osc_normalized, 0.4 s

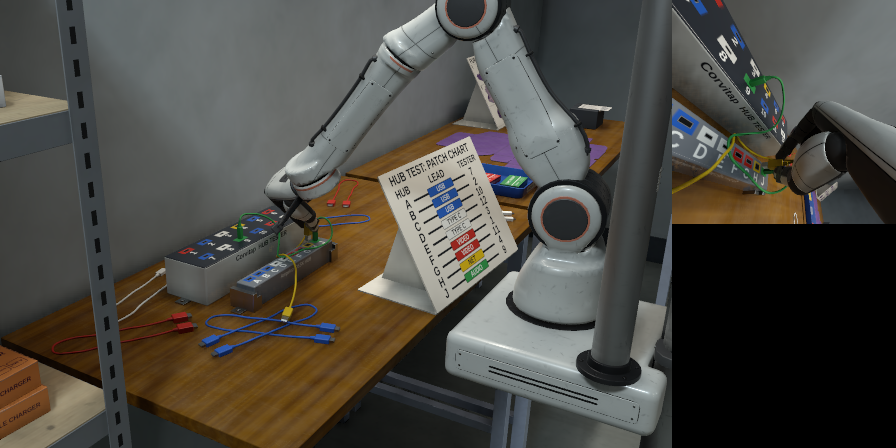R 653 -104 982, 3 -63 -78, 95 -22 22, 2, tips 15 46 176, 24 74 177, 9 64 89, -14 61 79, -31 59 73. Base. Camera -219 1150 1560, 50 -79 -36, -84 -54 1

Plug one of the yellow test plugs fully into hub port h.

[0.000, 0.010, -0.067, -0.087, -0.056, -0.004, 1.00, 0.000, 0.000, 0.000, 0.000, 0.000, 0.000, 0.000, 0.000, 0.000, 0.000, 0.000, 0.000, 0.000, 0.000, 0.000, 0.000, 0.000, 0.000]
